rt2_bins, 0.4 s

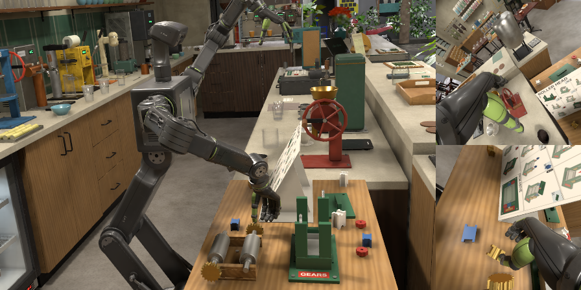R 390 -267 53, -17 -17 -97, 42 88 -23, 44, tips 15 17 124, 21 76 125, 4 76 125, -13 76 122, -28 79 109. L 431 252 593, 0 0 -100, -100 0 0, 96, tips 15 12 123, 21 -106 124, 4 -106 125, -13 -107 122, -28 -104 102. Base. Camera 563 -1758 767, -19 94 -28, 98 17 -7

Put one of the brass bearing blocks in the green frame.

0 128 128 120 128 129 127 139 128 128 128 128 128 128 128 128 128 128 128 128 128 128 128 128 128 128 128 128 128 0 128 128 128 128 128 128 128 128 128 128 128 128 128 128 128 128 128 128
